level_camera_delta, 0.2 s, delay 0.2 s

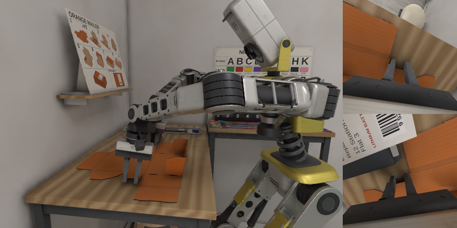R -90 328 983, -12 99 12, 96 14 -22, 24. L -128 327 631, -15 98 -9, -99 -15 -2, 24. Base. Camera 349, 0 18 98, 100 -1 0

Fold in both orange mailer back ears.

R497477486467494491501 L500478515530507484501 B500500500
